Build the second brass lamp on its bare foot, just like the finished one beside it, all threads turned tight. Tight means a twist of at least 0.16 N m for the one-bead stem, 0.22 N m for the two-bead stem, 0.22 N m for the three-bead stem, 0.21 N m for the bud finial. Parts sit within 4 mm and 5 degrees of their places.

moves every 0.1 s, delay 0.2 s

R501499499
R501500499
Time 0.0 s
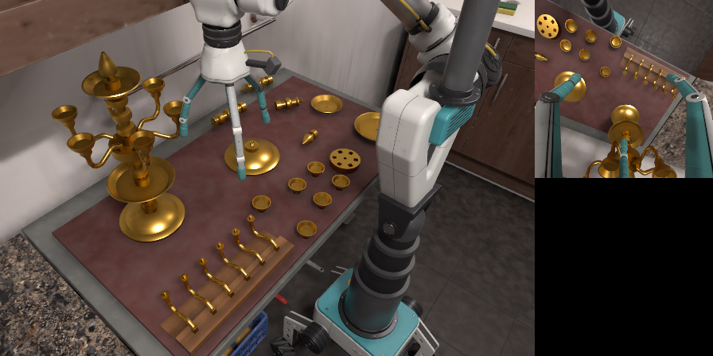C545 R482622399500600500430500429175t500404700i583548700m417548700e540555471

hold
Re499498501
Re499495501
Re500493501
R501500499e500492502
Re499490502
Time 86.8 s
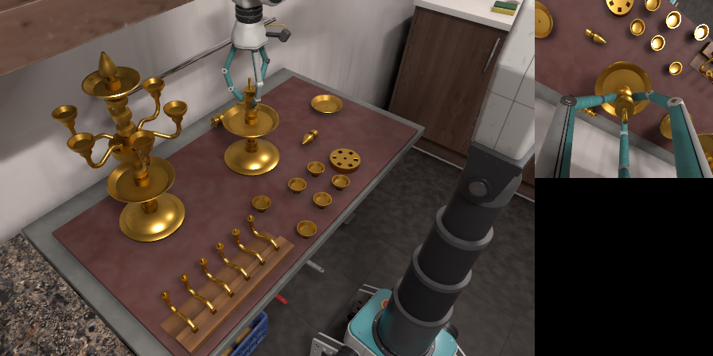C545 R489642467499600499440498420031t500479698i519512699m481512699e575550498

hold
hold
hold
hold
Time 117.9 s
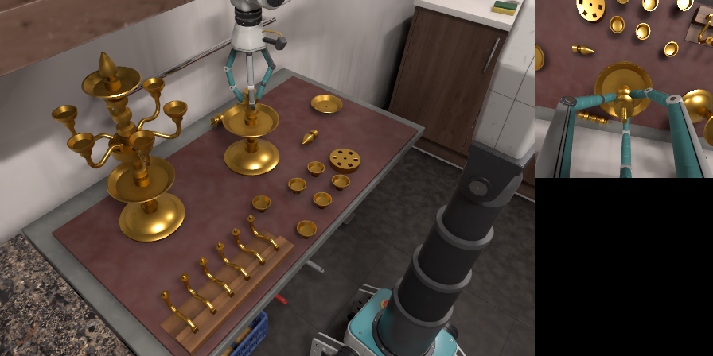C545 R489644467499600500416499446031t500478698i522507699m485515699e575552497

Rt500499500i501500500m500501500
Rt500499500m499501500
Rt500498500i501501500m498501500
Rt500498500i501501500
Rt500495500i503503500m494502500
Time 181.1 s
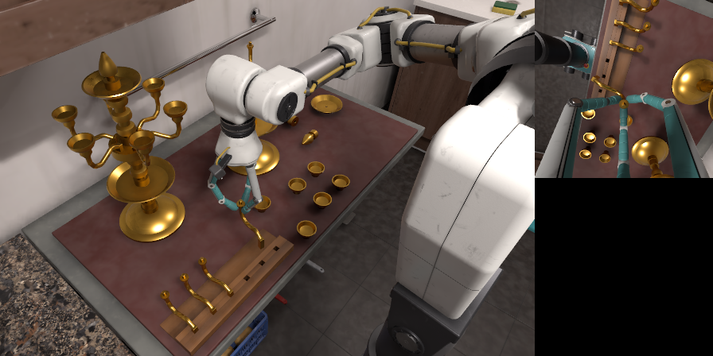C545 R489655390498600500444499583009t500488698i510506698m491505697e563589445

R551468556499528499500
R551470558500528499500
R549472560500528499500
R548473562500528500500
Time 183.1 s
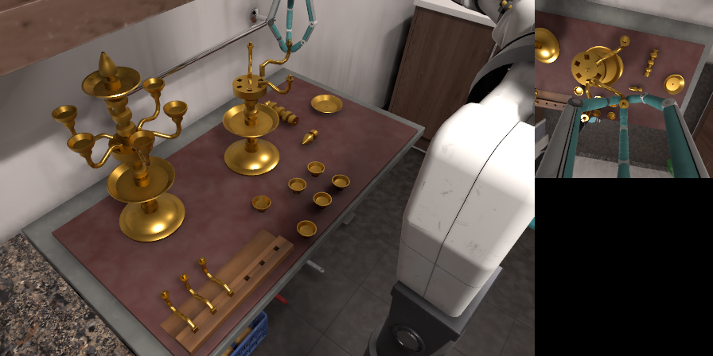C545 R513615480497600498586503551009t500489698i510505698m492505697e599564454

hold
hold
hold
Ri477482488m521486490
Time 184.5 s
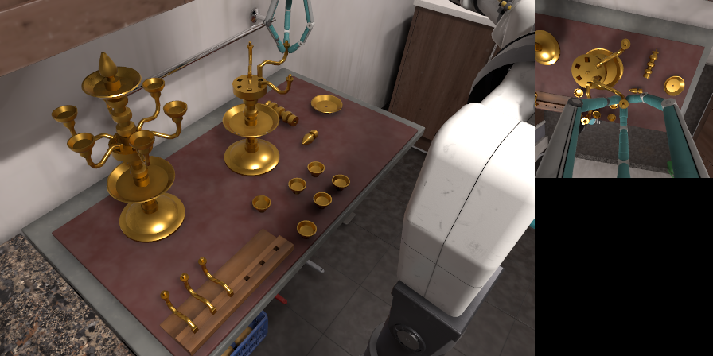C545 R512615480497600499586503551009t500488698i510505698m492504697e600564454

R501502498
R500503498
R500504498
R500504498
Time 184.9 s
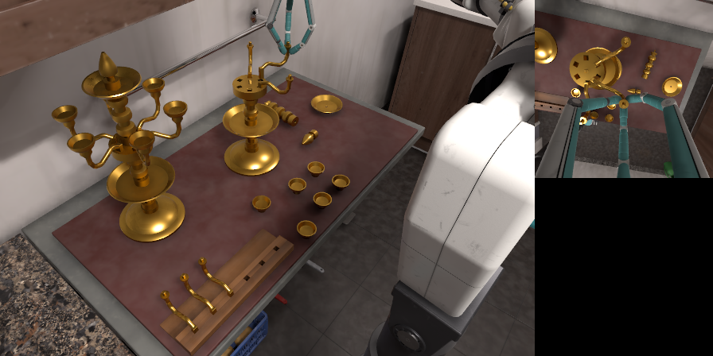C545 R513616480497600501585502553009t500488698i510505698m492504697e601565453

R499504498
R498504497
hold
hold
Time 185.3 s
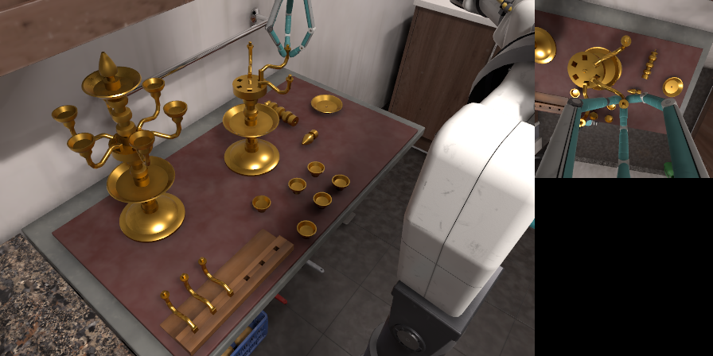C545 R513618480497600501585502553009t500488698i510505698m492504697e601566453

Rt501520492i477482487m520487490
hold
hold
hold
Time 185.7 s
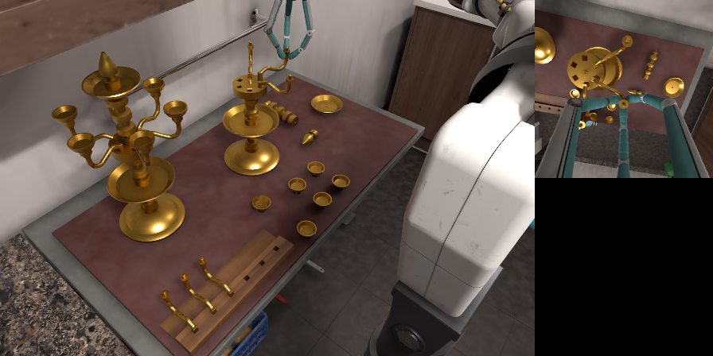C545 R512619480497600501585502553009t500488698i510505698m492504697e601566453

R500501498
R500504498
R500507498
R500507498
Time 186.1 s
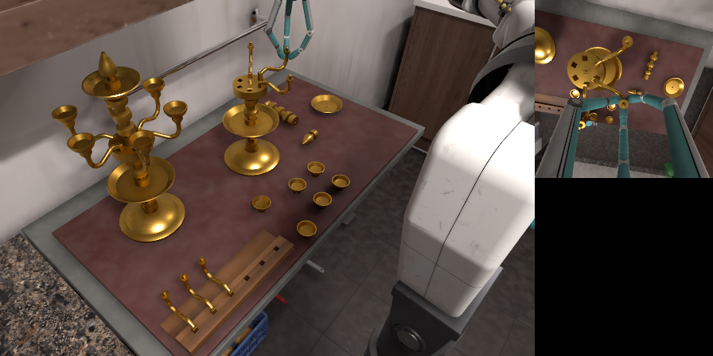C545 R512619480497600501585502553009t500488698i510505697m492504697e601566453

hold
hold
R500499498t501521492m519487491
hold
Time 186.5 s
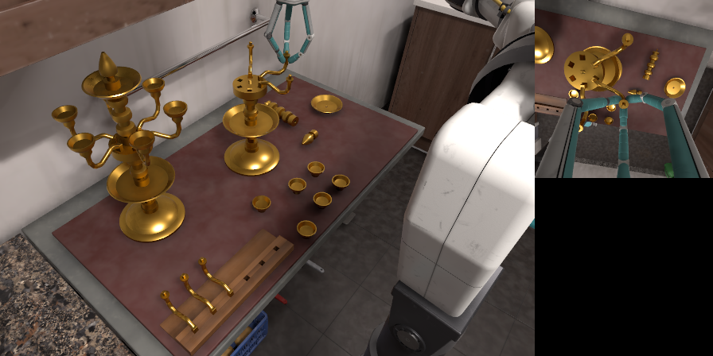C545 R512622480497600501585502553009t500488698i510505697m492504697e601567453

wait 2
Rt500511496i488490494m510493496
Rt500501500i500500501m500500501
Rt500499500i501500500m499500500
Rt500498500i501500500m499501500
Ri501500499m499500499
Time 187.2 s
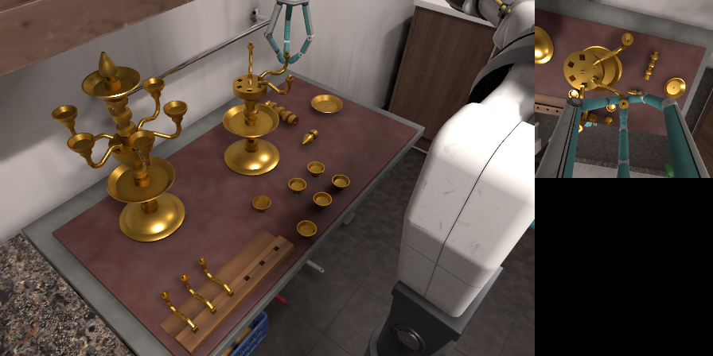C545 R512622480497600501585502553011t500488698i511506698m490505698e601567453

Rt500498500i502501500m498501500
Rt500494500i506503500m493504500
Rt500494501i506504501m493504501
Rt500495501m494504501
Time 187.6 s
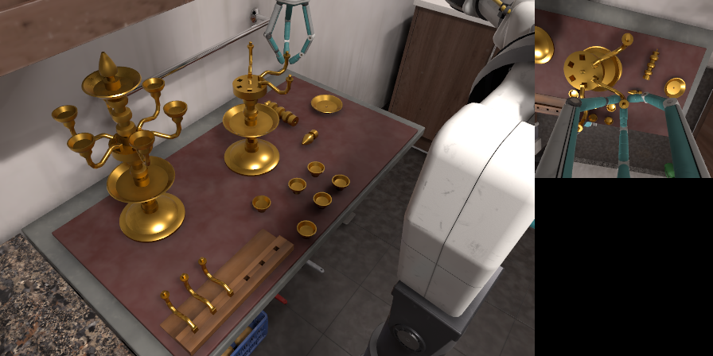C545 R512622480497600501585502553015t500486698i513507698m489506698e601567453

Rt500497501
R501492498
R501480498
R501469498
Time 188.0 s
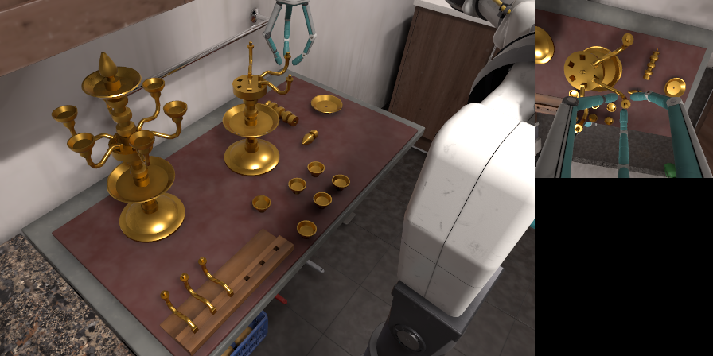C545 R512622480497600501585502553030t500479699i519511699m481511699e601567453

R501463498
R503466491500498500500
R505474480500495500500
R508483462501487500500e514492499
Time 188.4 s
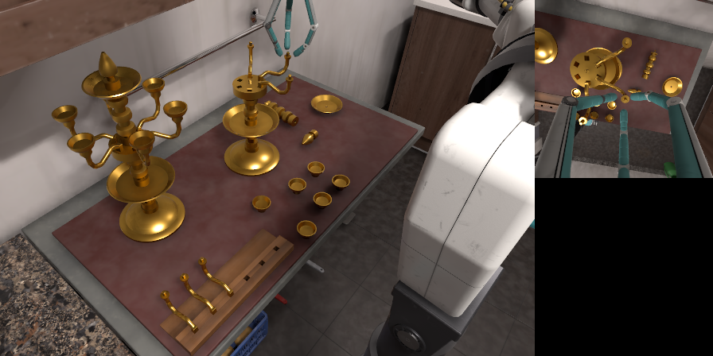C545 R512613480496600501585502553031t500478699i519511699m481511699e600564454

R509491443501475500500
R508499428501466500500
R505507420500462500500
R501515417500463499500
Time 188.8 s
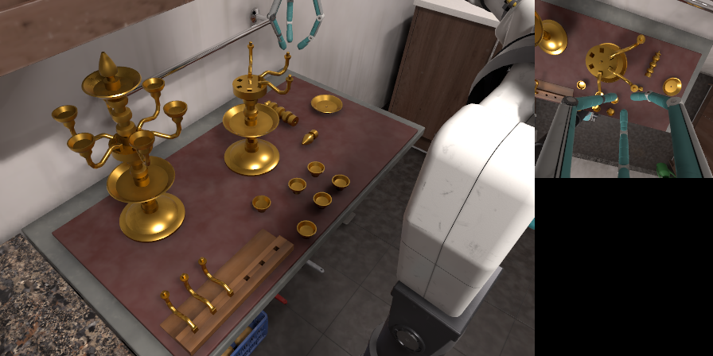C545 R514608470496600502578502563031t500478699i519511699m481511699e603562453

R497521418500465499500
R493526419500466499500
R490530420500467499500
R487534422500468499500
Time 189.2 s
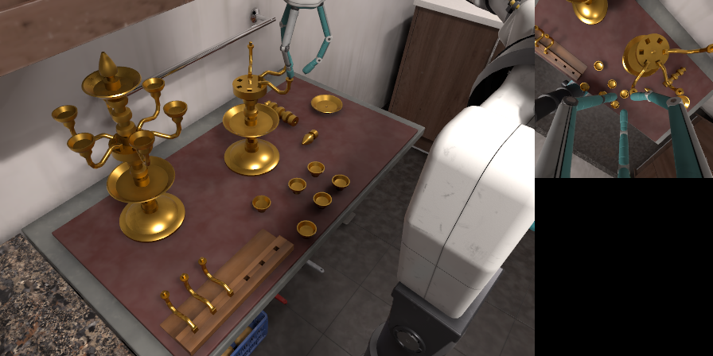C545 R515611445496600501545501589031t500478699i519511699m481511699e605564453

R484536424500469499500
R480538427500470499500e458524498
R477540428500470499500e451525495
R473542431500471499500
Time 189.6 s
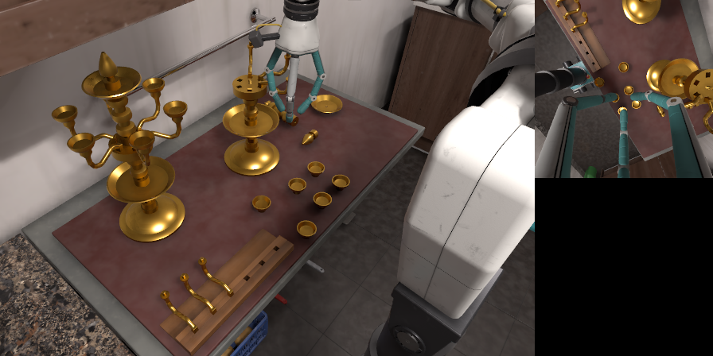C545 R511622419497600501510499599031t500478699i519511699m481511699e595570453

R469545433500471500500
R465546437500471500500
R461547441500470500500
R456547446500470499500
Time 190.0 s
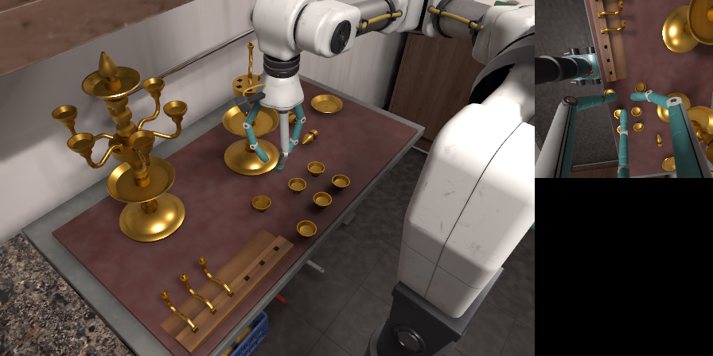C545 R502638394498600500472499596031t500478699i519511699m481511699e571582449

R451548450500470499500
R447548456500471500500
R444546463501473500500e450517466
R447541471501478501500e457511469
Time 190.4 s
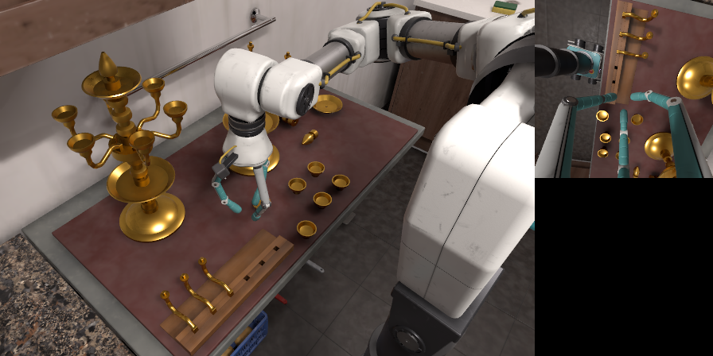C545 R489652379500600500445500584031t500478699i519511699m481511699e555589441

R454533480500486501500
R467523487500493501500
R482512494
R493504497500499501500
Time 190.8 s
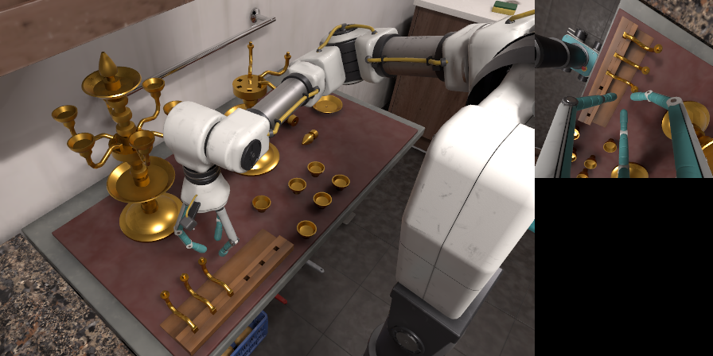C545 R472666368501600500425500566031t500478699i519511699m481511699e539594430

hold
hold
hold
hold
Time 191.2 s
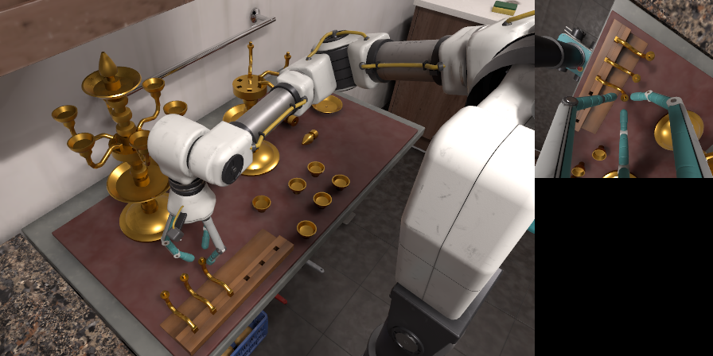C545 R467670367500600500423500564031t500478699i519511699m481511699e536595428

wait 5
R499508499
R498516499
R499523499
R499523499
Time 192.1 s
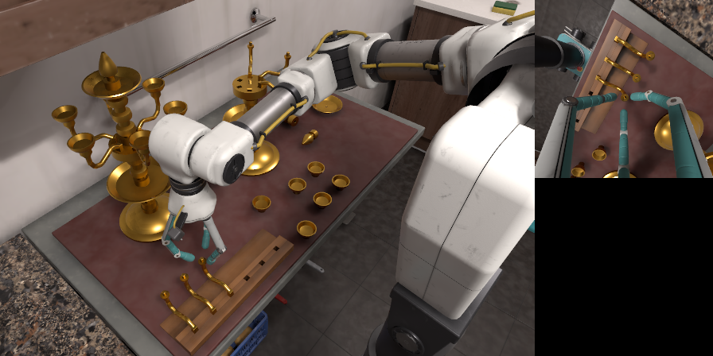C545 R467670367500600500424500564031t500478699i519511699m481511699e536595428

R500517499
hold
hold
R500500498
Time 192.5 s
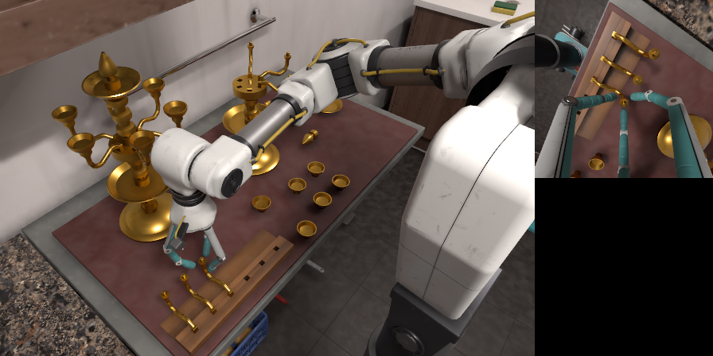C545 R467678367500600500424500564031t500478699i519511699m481511699e537599426

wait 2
Rt500505500i496498500m504498500
Rt500511500i491495500m508495500
Rt500511500i491495500m509495500
Rt500501500i499500500m501500500
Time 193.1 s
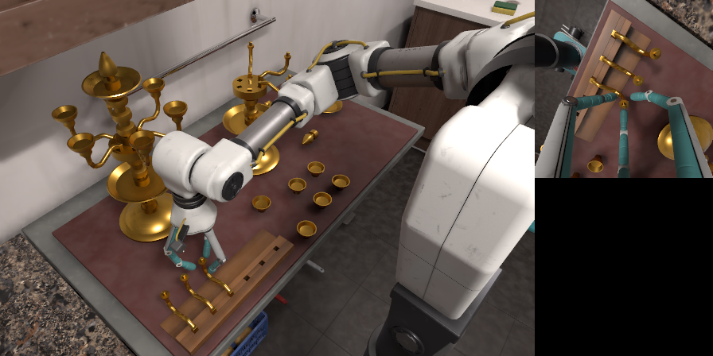C545 R467678367500600500424500564026t500481699i517510699m483510699e537599426

Rt500505497i493496497m507496497
Rt500514494i483490492m517490492
Rt500524491i472484487m528484487
Rm526485488
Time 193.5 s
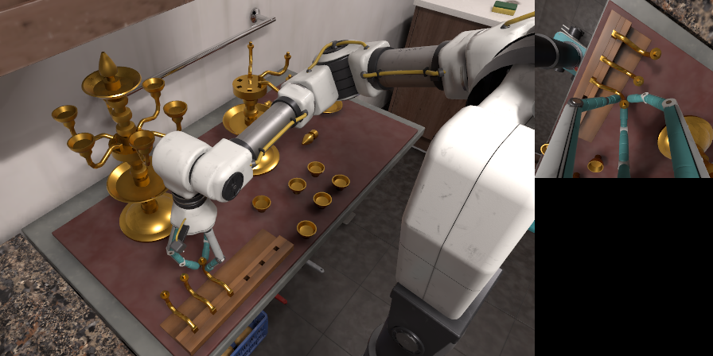C545 R467678367500600500423500564012t500487698i511506698m490506698e537599426

R500492499t500515495i482489493m517490493
R500479499m515490493
R508467506
R523462519500499500500i481489492e521480526
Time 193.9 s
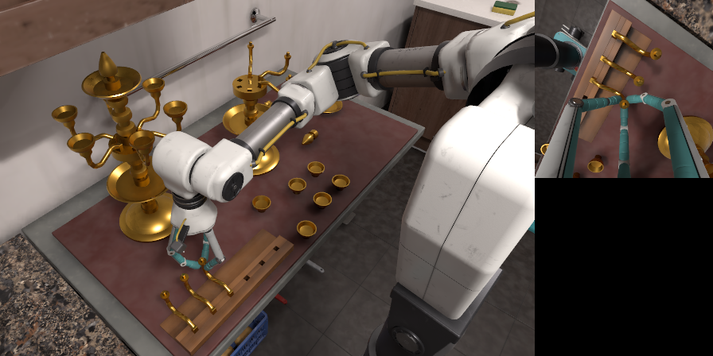C545 R467678367500600500423500564009t500489698i510506698m492506698e537599426

R540464535e540478537
R553469546t500517494i479487490m519489492e556478543
R557472553500499499500t500520492i477485488m522487490
R557473557500498499500t500522491i474483486m525486488
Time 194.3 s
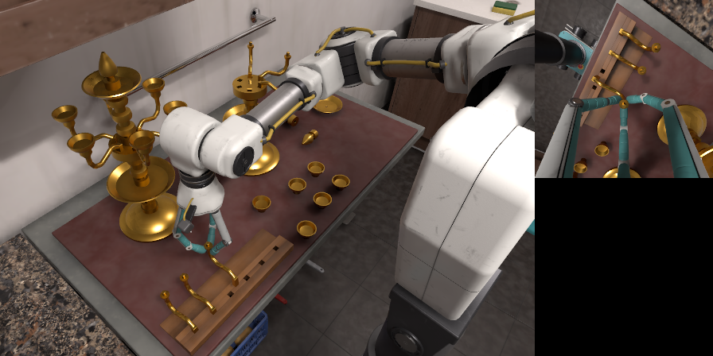C545 R474666374499600500423499564009t500489698i509506698m491505698e547592436

R552470559i474483487
R547467562500498499500i475483487
R540464564500498499500
R533460566500498499500e561464517
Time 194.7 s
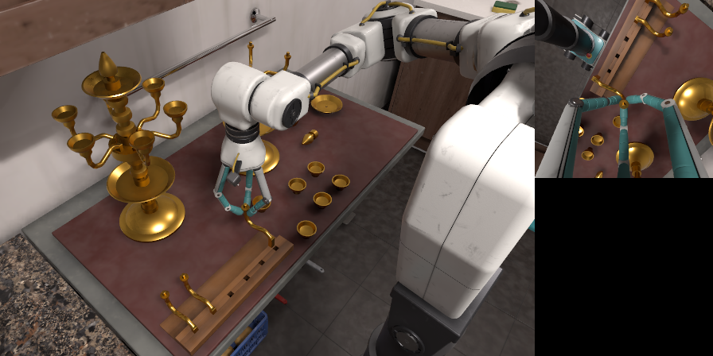C545 R493657394499600500422500563009t500489698i509506698m491505698e571585448

R523457567500497498500e552463513
R513454568500497498500
R501452568500497498500
R491451568500497499500
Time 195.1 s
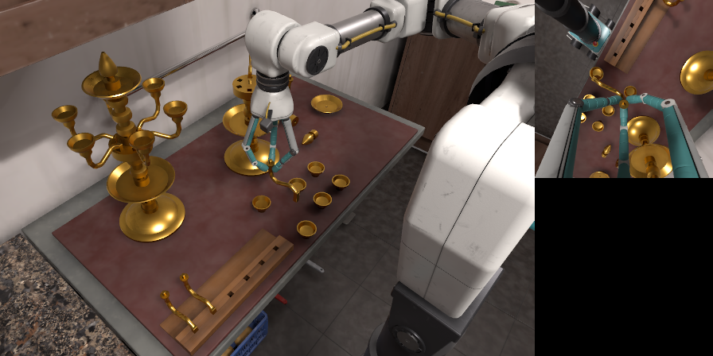C545 R503647413500600499421500561009t500489698i509506698m491505698e585576452

R480451565500497499500
R471452563500497499500
R462454560500497499500
R454457557501496499500e457478497
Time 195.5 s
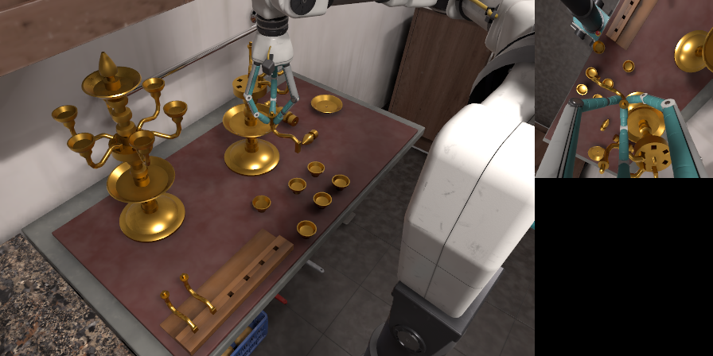C545 R501629439501600499418502558009t500489698i509506698m491505698e588565454

R449460555501496500500i475482487e447477494
R445465554501496500500e439478490
R444473554501496500500
R445483554501496499500
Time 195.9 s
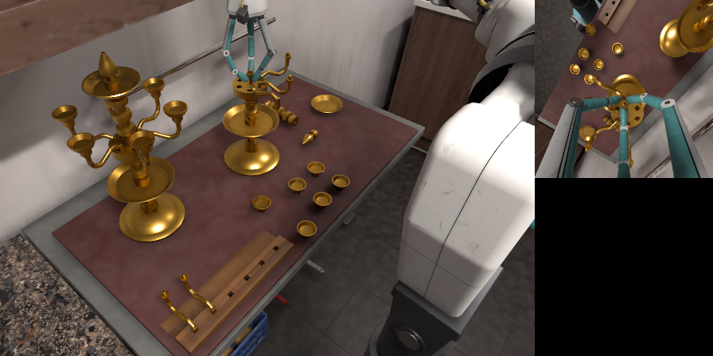C545 R486616458502600498416503554009t500489698i509506698m492505698e572558452

R454496547501496500500
R469510535
R485515521
R496512510
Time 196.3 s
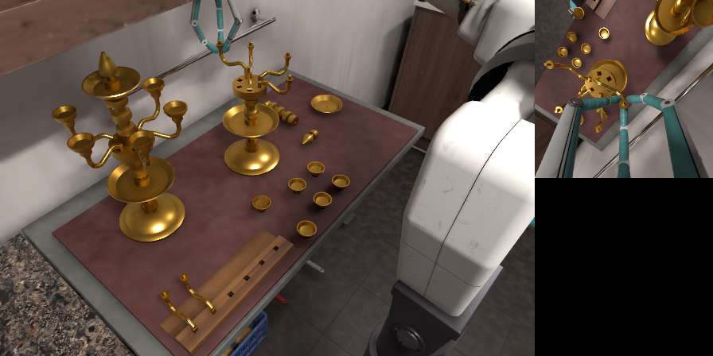C545 R469611475503600497413504550009t500489698i509506698m492505698e550554445

hold
hold
R500499498
Ri475481487m524486489
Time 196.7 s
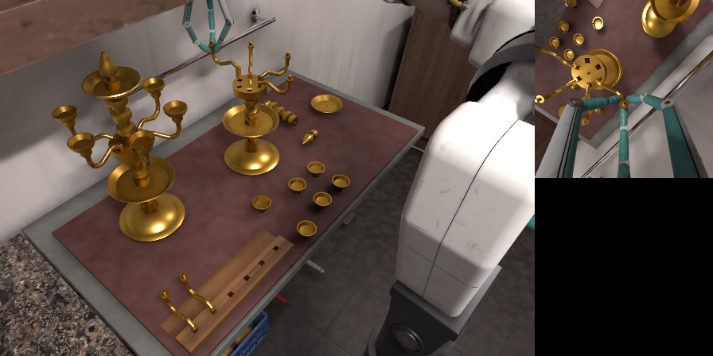C545 R466615480502600498413503549009t500489698i509506698m492505698e549556444

hold
hold
hold
hold
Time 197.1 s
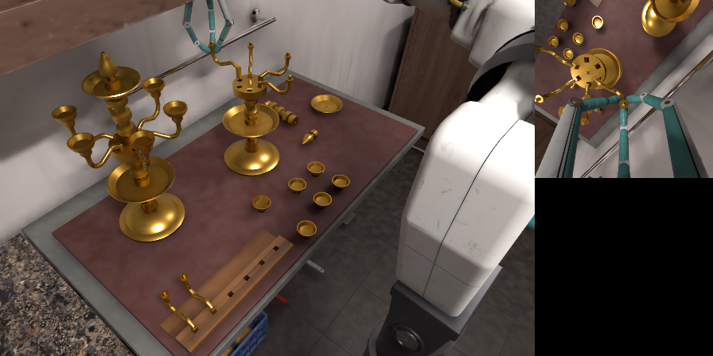C545 R466615480502600498413503549009t500489698i510505698m492505698e549556444

R500498497
R500498497500500499500
hold
hold
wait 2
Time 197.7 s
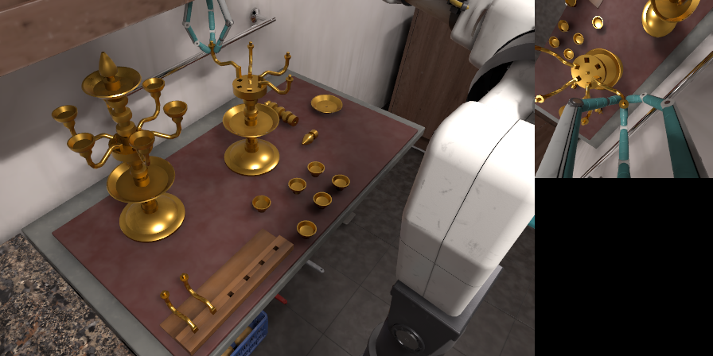C545 R466615480503600498413504550009t500489698i510505698m492505698e548555444

R501498499499498502500
R501499500498497503500
R501500501
R501501500
R501502499
